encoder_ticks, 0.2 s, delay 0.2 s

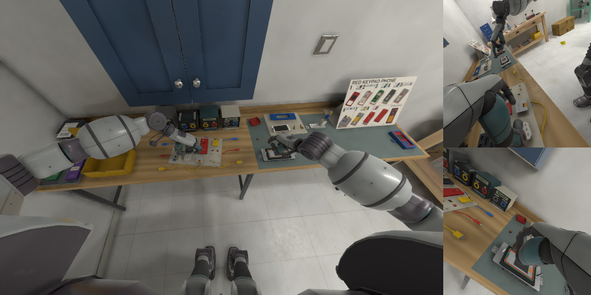R joints 19 58 -34 122 30 -60 40, 531 -279 97, -1 0 -100, 98 18 -1, 0, tips 44 96 117, 40 136 149, 7 50 80. L joints 53 55 -69 102 95 -55 -51, 528 190 69, -9 -1 -100, -11 99 0, 24, tips 24 -28 133, 25 -89 135, 8 -55 93. Torso joints 560. Base. Head 2 56. Camera 111 3 758, 56 2 -83, 3 -100 0
2260,2711,1664,3433,2390,1364,2501,0,44,96,117,40,136,149,7,50,80,2651,2678,1266,3203,3127,1425,1463,24,24,-28,133,25,-89,135,8,-55,93,560,0,0,2048,2070,2685

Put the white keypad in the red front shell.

2260,2711,1664,3433,2390,1364,2501,0,44,96,117,40,136,149,7,50,80,2630,2679,1272,3159,3147,1429,1402,24,24,-28,133,25,-89,135,9,-54,93,560,0,0,2048,2069,2685
